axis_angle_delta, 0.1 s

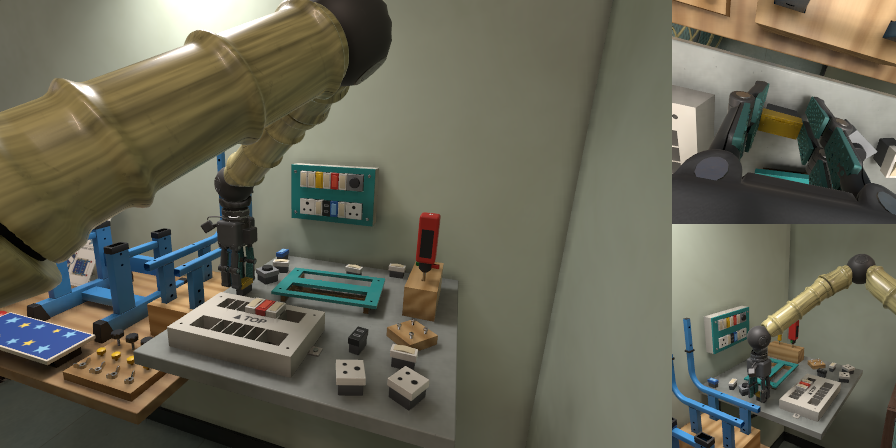R 700 33 42, 0 0 -100, 99 15 0, 44. Base. Camera 103 -576 394, 84 48 -25, 50 -87 3

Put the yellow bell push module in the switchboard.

position: -0.6 -0.6 3.9; rotation: 0.20 -0.96 -0.21 0.1; gripper: 3.6
base: 0.0 0.0 0.0
